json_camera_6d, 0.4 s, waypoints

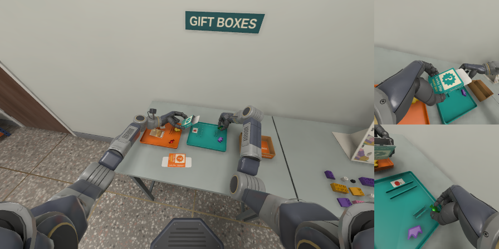R 200 16 798, -21 68 70, -22 -73 65, 6, tips 16 32 124, 16 62 125, 6 44 71, -10 40 63, -21 39 57. L -16 -9 757, 89 43 14, -26 74 -62, 51, tips 15 -13 124, 23 -79 125, 6 -79 125, -10 -43 56, -22 -41 51. Base. Head 0 49. Camera 648, 0 -66 -75
{"right": {"position": [0.200, 0.016, 0.798], "rotation": [-0.951, 0.020, -0.309, -0.225, -0.730, 0.645], "gripper": 0.006, "thumb": [0.016, 0.032, 0.124], "index": [0.016, 0.062, 0.125], "middle": [0.006, 0.044, 0.071], "ring": [-0.010, 0.040, 0.063], "little": [-0.021, 0.039, 0.057]}, "left": {"position": [-0.016, -0.009, 0.757], "rotation": [0.368, -0.515, -0.774, -0.260, 0.742, -0.617], "gripper": 0.051, "thumb": [0.015, -0.013, 0.124], "index": [0.023, -0.079, 0.125], "middle": [0.006, -0.079, 0.125], "ring": [-0.010, -0.043, 0.056], "little": [-0.022, -0.041, 0.051]}, "base": [0.000, 0.000, 0.000], "head": [0.001, 0.849]}

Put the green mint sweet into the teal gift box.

{"right": {"position": [0.137, -0.042, 0.707], "rotation": [-0.992, 0.081, 0.093, 0.002, -0.744, 0.668], "gripper": 0.002, "thumb": [0.016, 0.035, 0.123], "index": [0.016, 0.060, 0.125], "middle": [0.006, 0.044, 0.071], "ring": [-0.010, 0.040, 0.063], "little": [-0.021, 0.039, 0.058]}, "left": {"position": [-0.016, -0.009, 0.757], "rotation": [0.367, -0.514, -0.775, -0.260, 0.743, -0.617], "gripper": 0.036, "thumb": [0.017, -0.045, 0.117], "index": [0.022, -0.065, 0.123], "middle": [0.006, -0.061, 0.120], "ring": [-0.010, -0.043, 0.057], "little": [-0.022, -0.041, 0.051]}, "base": [0.000, 0.000, 0.000], "head": [0.003, 0.849]}
